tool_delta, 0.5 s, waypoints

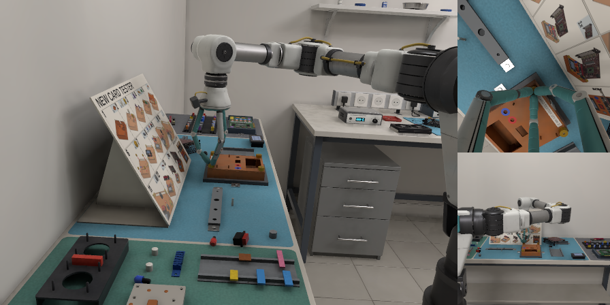R -27 339 977, 0 100 0, -42 0 91, 3, tips 0 -8 200, 7 3 199, -7 4 199. Base. Camera 398, 2 31 95, 100 -6 0

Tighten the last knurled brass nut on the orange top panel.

R500500506500499642502t500500500i500502502m498501502 B500500500
